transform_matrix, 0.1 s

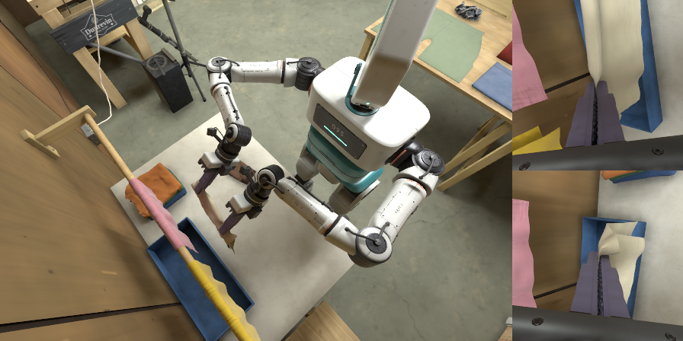R 587 -181 306, 71 -6 -71, -71 5 -71, 2. L 602 -12 307, 70 -5 -71, -71 5 -71, 2. Base. Camera 611 214 1152, -24 -35 -91, -78 62 -4
right matrix: -0.076 -0.705 0.705 0.587 -0.997 0.052 -0.056 -0.181 0.003 -0.707 -0.707 0.306; gripper: 0.002
left matrix: -0.070 -0.706 0.704 0.602 -0.998 0.052 -0.047 -0.012 -0.004 -0.706 -0.708 0.307; gripper: 0.002
base: 0.000 0.000 0.000

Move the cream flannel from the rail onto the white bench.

right matrix: -0.085 -0.706 0.703 0.593 -0.996 0.064 -0.056 -0.190 -0.005 -0.705 -0.709 0.285; gripper: 0.000
left matrix: -0.076 -0.705 0.705 0.609 -0.997 0.057 -0.051 -0.021 -0.004 -0.707 -0.707 0.285; gripper: 0.000
